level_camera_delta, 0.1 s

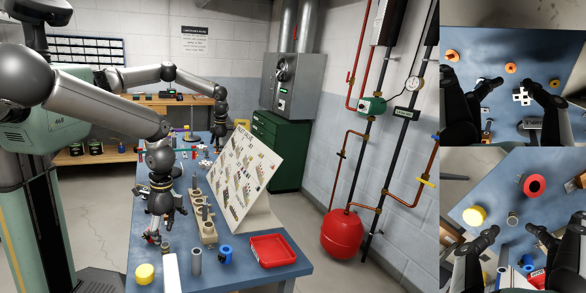R -138 488 589, 1 100 -1, 29 0 96, 45, tips 0 -32 145, 23 100 132, 0 30 147, -23 100 132. L 18 488 1268, -1 100 -1, 21 0 -98, 33, tips 0 27 145, 23 -100 131, 0 -24 146, -23 -100 131. Base. Camera 564, 2 35 94, 100 -5 0

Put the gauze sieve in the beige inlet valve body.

R502522499500500500481t500511500i500503497m500489500r500503497 L500500500500500500501t500501500i500497497m500500500r500497497 B500500500
